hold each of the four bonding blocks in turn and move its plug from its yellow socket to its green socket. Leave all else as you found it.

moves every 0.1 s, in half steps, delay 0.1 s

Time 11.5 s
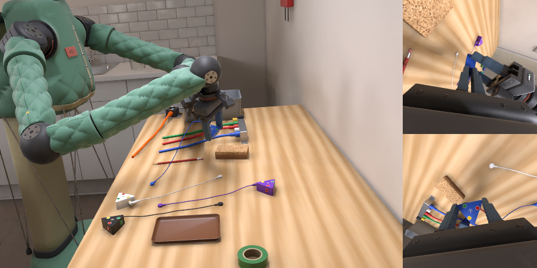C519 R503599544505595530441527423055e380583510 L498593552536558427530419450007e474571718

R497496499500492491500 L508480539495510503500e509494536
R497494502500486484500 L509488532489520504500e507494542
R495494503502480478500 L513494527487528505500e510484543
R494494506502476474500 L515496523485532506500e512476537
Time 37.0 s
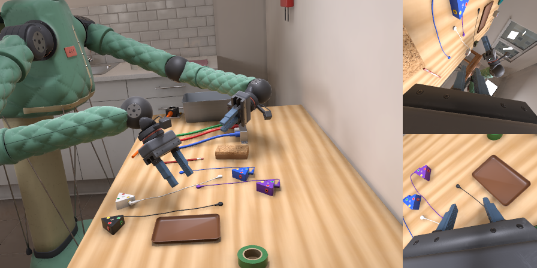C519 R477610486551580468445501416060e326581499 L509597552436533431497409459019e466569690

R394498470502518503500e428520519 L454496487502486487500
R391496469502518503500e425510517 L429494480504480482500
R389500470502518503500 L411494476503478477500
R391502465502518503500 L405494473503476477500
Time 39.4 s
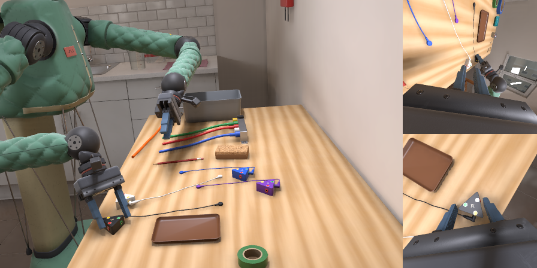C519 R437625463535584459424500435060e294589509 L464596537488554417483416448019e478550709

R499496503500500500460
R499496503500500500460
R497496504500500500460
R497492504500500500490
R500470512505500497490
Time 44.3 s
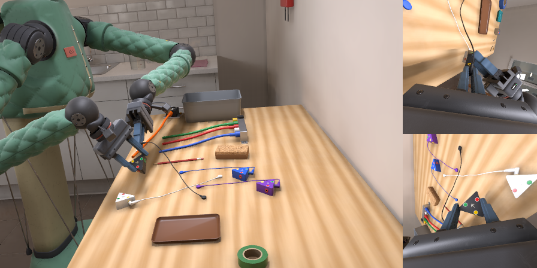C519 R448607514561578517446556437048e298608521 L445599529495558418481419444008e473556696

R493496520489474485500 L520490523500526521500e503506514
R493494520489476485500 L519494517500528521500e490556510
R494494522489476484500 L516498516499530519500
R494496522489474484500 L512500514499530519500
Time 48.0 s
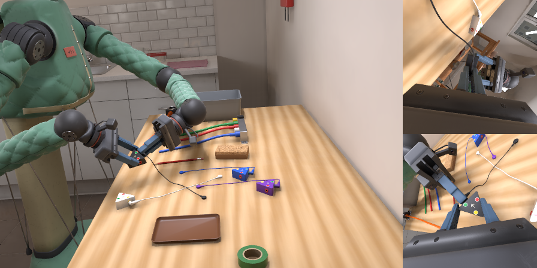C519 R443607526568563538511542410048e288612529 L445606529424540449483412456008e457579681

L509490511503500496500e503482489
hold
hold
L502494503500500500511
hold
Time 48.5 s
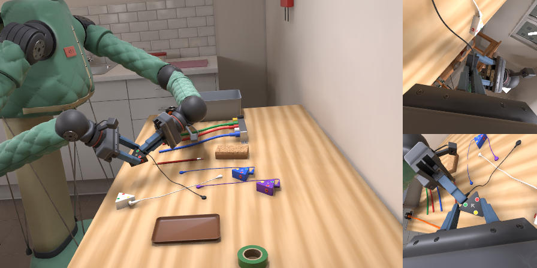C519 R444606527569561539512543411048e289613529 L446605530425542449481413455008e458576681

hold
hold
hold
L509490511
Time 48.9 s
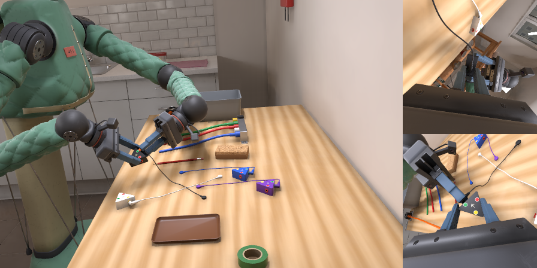C519 R444606527569561539512543411048e289613529 L447605530425542449481413455019e458576681

R498496501 L522482520
R497496486497508504500 L540474530
R496498463495516507500 L547468535
R491498443491524509500 L547470535
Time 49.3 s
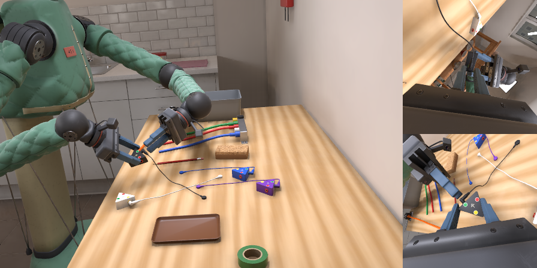C519 R444606526569562537510543410048e289613529 L451602533425542449481413455019e460575684

R491500430489532513500 L537474530e511480503
R490502425487534514500 L519482517e503484494
R489502423487534514500 L508490510
R489504423487534514500
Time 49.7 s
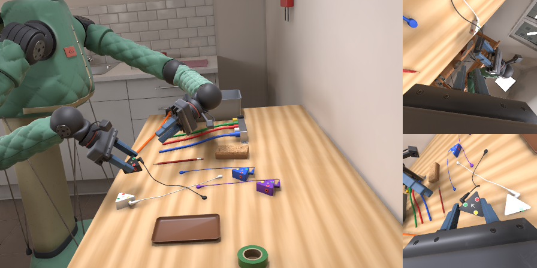C519 R443607512569570518488536408048e287609526 L459597539425542449481413455019e464572688

R489504423488534516500
R489506423488534516500 L499496503
R490506425487534514500
R490508425487534514500
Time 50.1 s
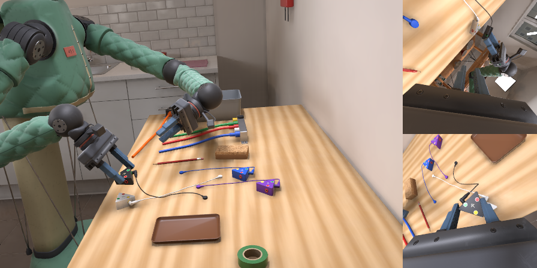C519 R441609495563578496462526411048e288604522 L460597539425542449481413455019e464572688

R490510425487534514500
R490516428487534514500
R490520428487534514500
R489528431488534516500
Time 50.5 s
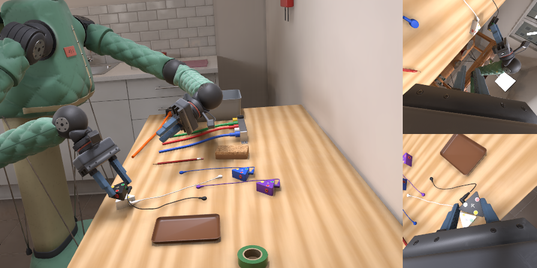C519 R439612479551582475440514421048e292601518 L460597539425542449481413455019e464572688

R491532434487534514500
R493540451490526510500
R494546469495516507500
R494534485
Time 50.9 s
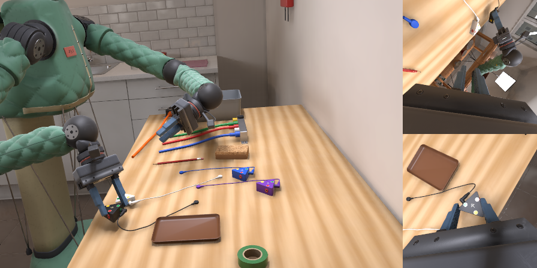C519 R438620466536584459423502436048e297599515 L460597539425542449481413455019e464572688

R496516497498502501512
hold
R497500504
hold
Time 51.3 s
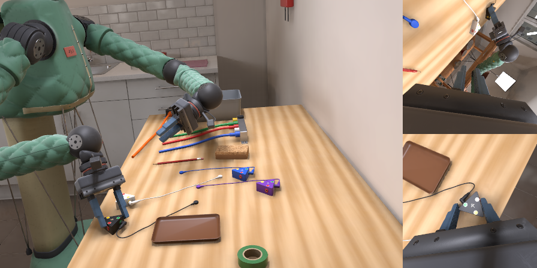C519 R437625463533584457421500439060e297600515 L460597539425542449481413455019e464572689

hold
hold
R499496503
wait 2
R489474513 L496492505493506492500
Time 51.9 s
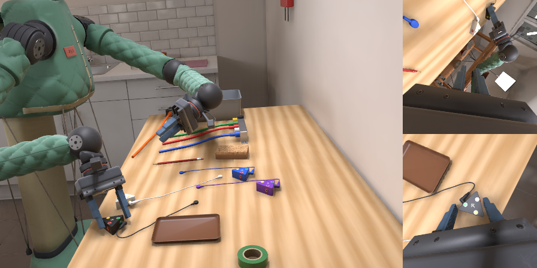C519 R437625464533584457421500439060e297601516 L460597539425542449481413455019e464572689

R481454524500498500500 L494490506486510487500
R477444533501486502500 L492488507481516483500
R479450537502474503507 L491488509478518480500
R479460537503466505500 L490486508477518479500
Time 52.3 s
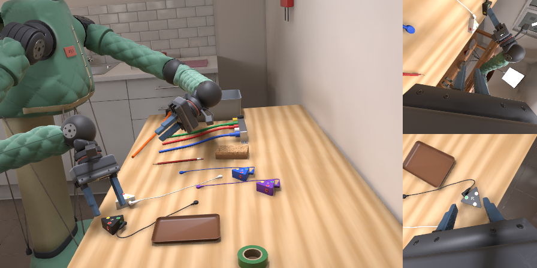C519 R434617468535584460425500434060e294599515 L459596539425544451470411466019e464572689

R482470538503462505500 L491488509477518479500
R485474538503460505500 L490486508477518479500
R485476543503460505500 L493488508477520479500
R485480543503462505500 L492486507477520479500e497490486
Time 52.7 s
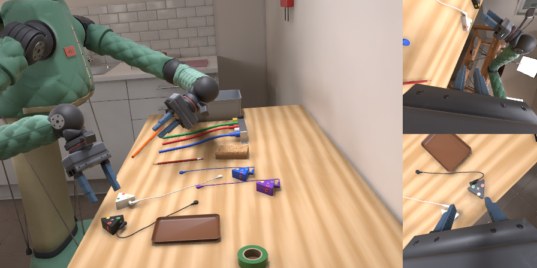C519 R431612476541587472446498416067e287594514 L457594541426548453453413486019e464572689

R486484545503462505500 L490486508477518479500
R487488546503462505500 L491486509478518480500
R488494548503460505500 L491486509478518480500
R491500546503460505500 L492488507481516483500
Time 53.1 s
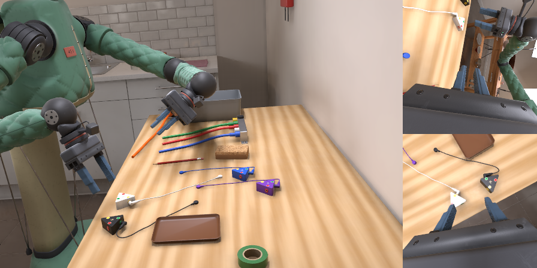C519 R428609485544589485472498404067e283590514 L456592542427551455440421508019e465571690

R497508543503462505500 L494492506485512485500
R501514534503468505500 L496494505
R505516520502474503500 L497496504498502497500
R504510511501484502500
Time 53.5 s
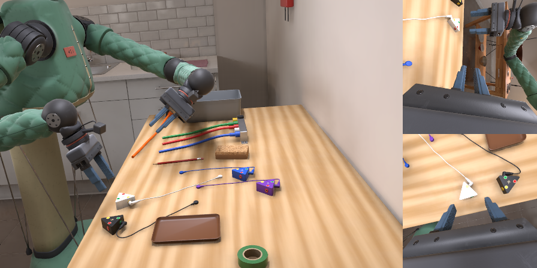C519 R428612493543590498497499400067e281587513 L455591543428553456434427519019e465571690

R501506506500492500500
R499500503
R498498501500498500500
hold
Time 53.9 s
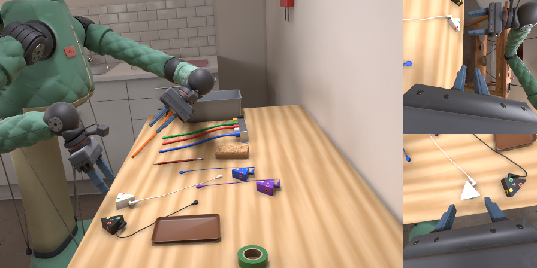C519 R428614493542591501502500400067e282587512 L455591543428554456434427519019e465571690

hold
R511520503
R523542501
R525548500
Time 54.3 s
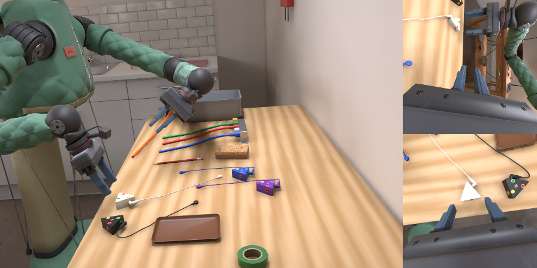C519 R430617494542591501503500400067e283586512 L455591543428554456434427519019e465571690

R521540500
R511524503
R506512503
hold
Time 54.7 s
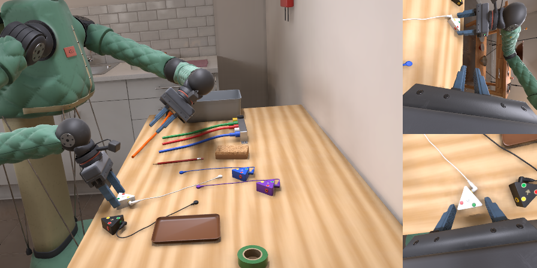C519 R434625493542591501503500400067e286587511 L455591542428554456434427519019e465571690

hold
hold
R499496503500500500460
R499496503500500500460
R497496502500500500460
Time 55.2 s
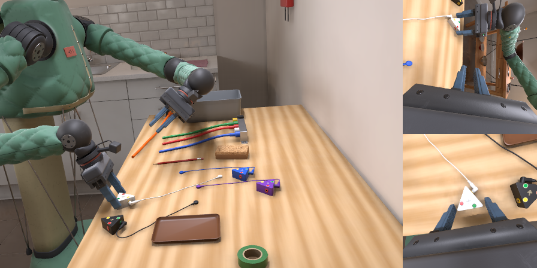C519 R434626493542591501503500400067e286587511 L455591543428554456434427519019e465571690

R497496502500500500460
R499496503500500500490
R499496503500500500490
R497488504499496498490
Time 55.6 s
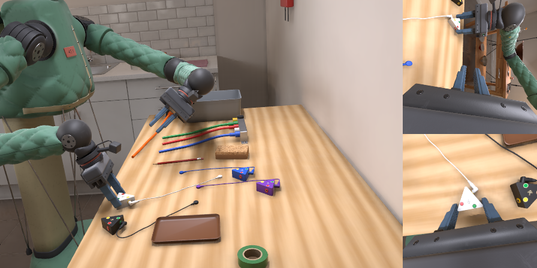C519 R434626493542591501503500400055e286587511 L455591543428554456434427519019e465571690

R497472504494490494500
R499458507491482491500
R498456513487476489500
R499458519485472485500
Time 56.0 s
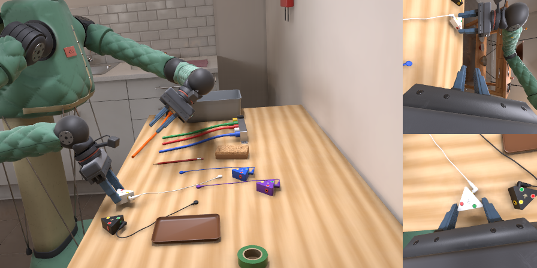C519 R434621494545589501510496401055e285587511 L455591543428554456434427519019e465571690

R499462523482472485500
R502464529482470485500
R501466531485470485500
R501472534485470485500
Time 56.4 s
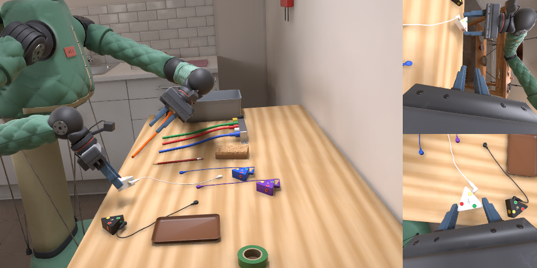C519 R435614498554584501529482406055e281587513 L455591543428554456434427519019e465571690

R500476537485472485500
R501478538485470485500
R502480540483470486500
R503482542482470485500
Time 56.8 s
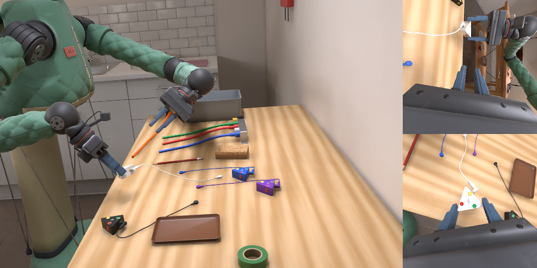C519 R435609505561579504546469417055e278588515 L455591543428554456434427519019e465571690

R502484540485472485500
R501486543485470485500
R501488543485470485500
R501490543485470485500
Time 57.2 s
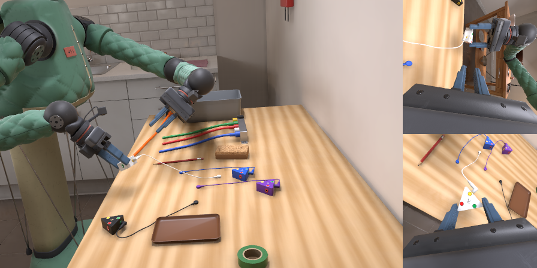C519 R436606513568573509558454433055e275589517 L455591543428554456434427519019e465571690

R501490543483470486500e496494497
R501490543482470485500e498492497 L487506493
R504490544484470484500 L467522482
R502492540486472487500 L456532474
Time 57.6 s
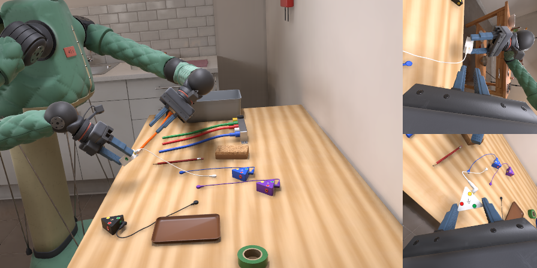C519 R437605522572567515565441452055e272588518 L455591542428554456434427519019e465571690

R501494534490478490500 L457530476e477514467
R499496523492484493500 L470520483e483506473
R500496512 L483508494
R498496505499498498500
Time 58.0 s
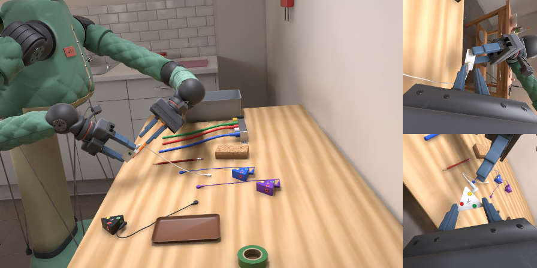C519 R437605528574563522567433469055e272588518 L447598537428554456434427519019e462574686

hold
hold
hold
hold
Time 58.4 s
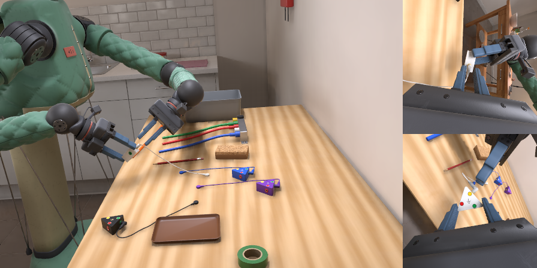C519 R437605529574563522567432470055e271588518 L446598537428554456434427519019e462574686

hold
hold
hold
L486506492
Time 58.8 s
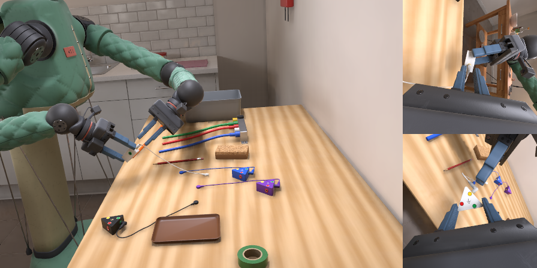C519 R437605529574563522567432469055e271588518 L446598537428554456434427519019e462574686

L477516483500502500500
L476514486
L485506494
L493500499
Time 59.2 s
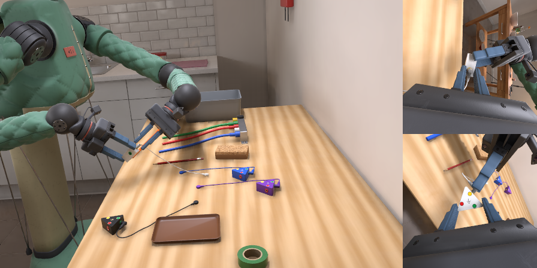C519 R437605529574563522567432469055e271588518 L443601534428554457434427519019e460575683

hold
L497496504500500500481
hold
hold
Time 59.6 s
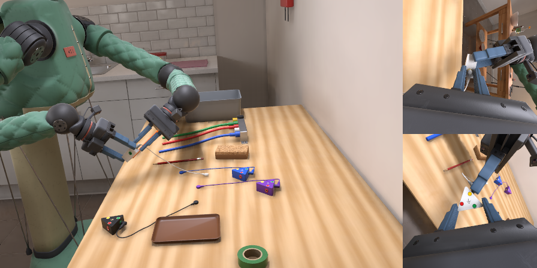C519 R437605529574563522567432470055e271588518 L442602534428554457434427519019e459576682

hold
L499496503
L505490504
L512484505
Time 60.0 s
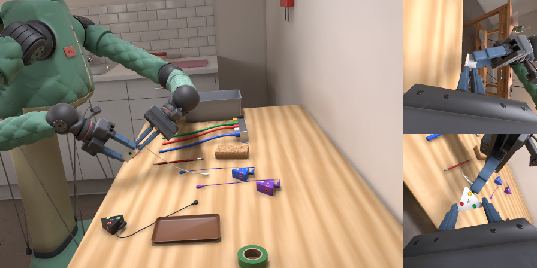C519 R437605529574563522567432469055e271588518 L442602534428554457434427519008e459576682

L523476508
R497500502497498502500 L531470510
R498500505488492502500 L530474513499502498500
R503498510480486502500 L523482512497506495500
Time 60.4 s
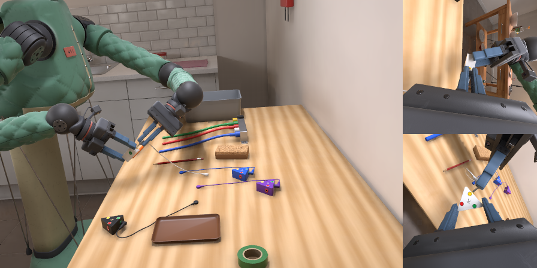C519 R438605529575563522566432470055e272588518 L446598534428554457434427519008e460574683

R506498510473482501500 L519486510498508492500
R508500510469478501500 L517488509500510491500
R508500510469478501500 L514488508500510491500e499470473
R508498510469478501500 L512488509500510491500
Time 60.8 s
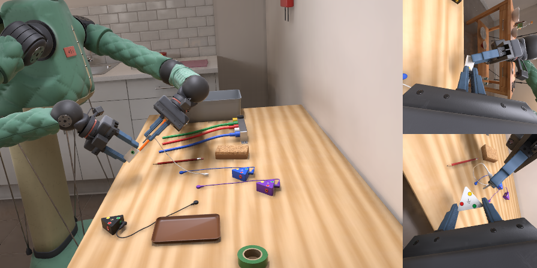C519 R439605530571567519570429491055e274582513 L451596536428557460432430524008e461570682

R507498512468478504500 L512488509500508488500
R507500512468478504500 L509492509500508488500
R507500512469478501500 L508492510500508488500
R506500510469478501500 L507492508501506490500
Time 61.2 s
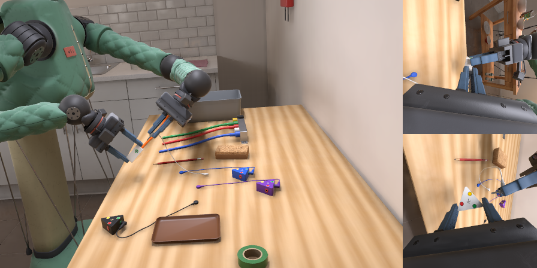C519 R441606532567573514571432519055e279574507 L454594537430562465429435528008e463565681

R507498512469478501500 L505492509503506489500
R507498512469478501500e537450468 L502494508502506487500
R507500512469478501500 L502496508502504487500
R507500512467476502500 L502496508502504487500
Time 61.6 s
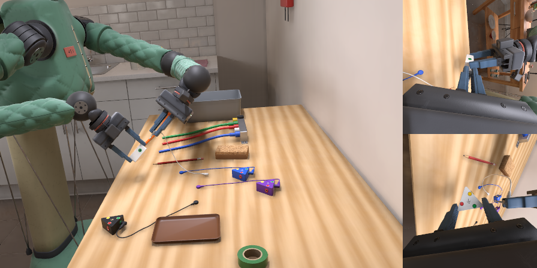C519 R443607534564576508566440544055e284566502 L455594539433568469426441531008e464561680

R508500514467476502500 L498498508504504486500
R507500512467478502500 L495500507504502486500
R507500512469478501500 L495502507505502488500
R505500513469478501500 L498504508505502488500
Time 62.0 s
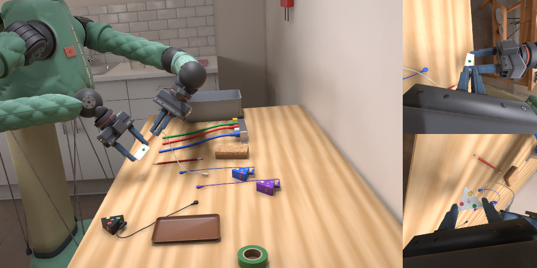C519 R445608536562578500558454568055e291558497 L455594540439574472421447531008e465557680

R506500515469478501500 L495504507505500488500
R507500512469478501500 L493506508505500488500
R507500512469478501500 L494508510508500489500
R507500512469478501500 L493510508508498489500e496482484
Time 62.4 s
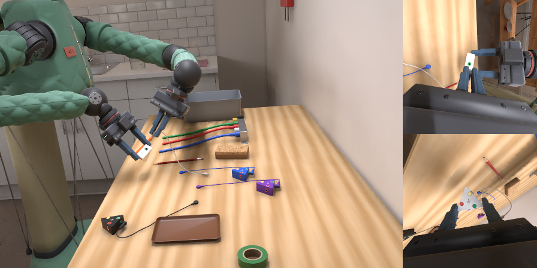C519 R447609538562578492546472585055e298550493 L455596541446580475417453530008e466555680

R505502513469478501500 L493512508508498489500
R505502513469478501500 L493514508508498489500
R505502513471482502500 L495514507507498492500
R504498511478486501500 L495512507505498493500
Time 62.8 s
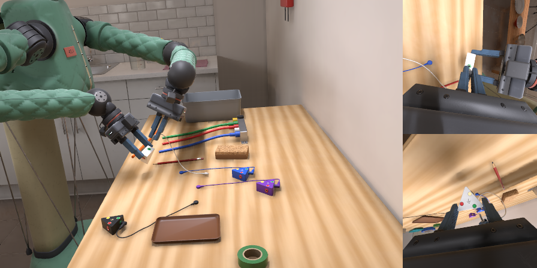C519 R448610540563576485531493595055e306541489 L454599542452585479413458526008e467551680

R501498506487490501500 L497508506
R497498504494494501500 L495502503
hold
hold
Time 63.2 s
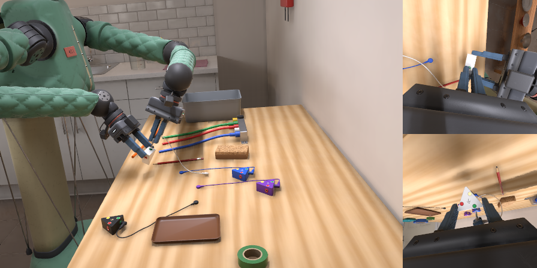C519 R449610541563575481524505597055e311536488 L454602543455587481412460524008e467551680

hold
R499496503
hold
hold
